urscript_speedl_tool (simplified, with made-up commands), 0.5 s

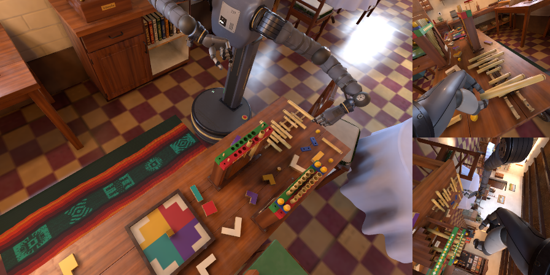R 127 607 743, 36 44 -82, 92 -2 39, 14, tips 15 27 124, 15 67 125, 6 43 74, -10 40 66, -21 39 60. L 656 894 704, -25 93 26, 80 5 60, 5, tips 15 -32 124, 16 -60 125, 6 -44 65, -9 -41 57, -21 -40 52. Base. Camera 1730, 7 84 53, 100 -8 0

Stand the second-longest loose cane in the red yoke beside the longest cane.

right: speedl(in_tool([0.000, 0.000, 0.000, 0.00, 0.00, 0.00]), a=5)
right: rq_move(218)
right: set_thumb([0.000, 0.000, 0.000])
right: set_index([0.000, 0.000, 0.000])
right: set_middle([0.000, 0.000, 0.000])
right: set_ring([0.000, 0.000, 0.000])
right: set_little([0.000, 0.000, 0.000])
left: speedl(in_tool([0.069, -0.178, -0.140, 0.18, -0.47, 0.51]), a=5)
left: rq_move(255)
left: set_thumb([0.000, 0.000, 0.000])
left: set_index([0.000, 0.000, 0.000])
left: set_middle([0.000, -0.002, -0.001])
left: set_ring([-0.001, -0.005, -0.003])
left: set_little([-0.001, -0.003, -0.002])
set_base([0.000, 0.000, 0.000])
